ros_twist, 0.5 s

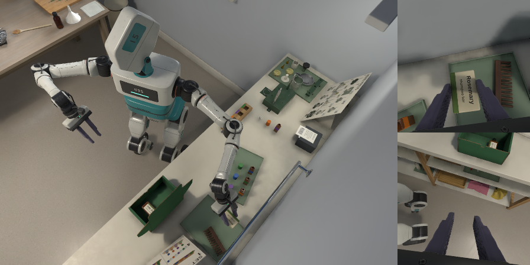R 411 -143 222, 12 45 -88, 97 -26 0, 39. L 557 633 121, 22 41 -88, 88 -47 0, 51. Base. Camera 909 484 1487, -48 -9 -87, -30 95 7

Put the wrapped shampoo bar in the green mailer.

right_twist: {linear: {x: 0.000, y: 0.000, z: 0.000}, angular: {x: 0.00, y: 0.00, z: 0.00}}
right_gripper: {position: 0.039}
left_twist: {linear: {x: 0.000, y: -0.003, z: 0.020}, angular: {x: 0.00, y: 0.00, z: 0.00}}
left_gripper: {position: 0.039}
cmd_vel: {linear: {x: 0.000, y: 0.000}, angular: {z: 0.000}}
